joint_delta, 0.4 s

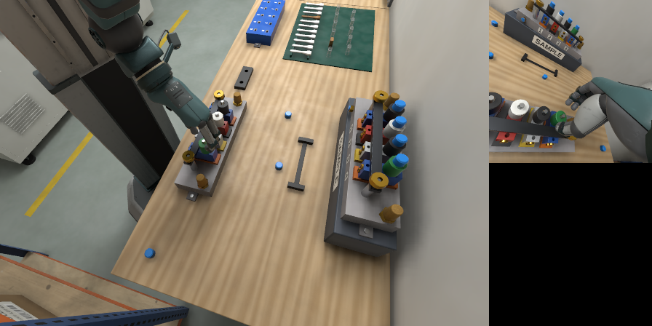R joints -3 67 137 -61 2, 388 34 120, 0 2 -100, 100 3 0, 40, tips 16 20 125, 22 74 126, 4 74 125. Torso joints 884. Base. Camera 679 -115 524, -37 34 -86, 73 68 -5

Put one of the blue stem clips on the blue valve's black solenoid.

R482489500512502498t500502500i500499500m500499500 B500500500
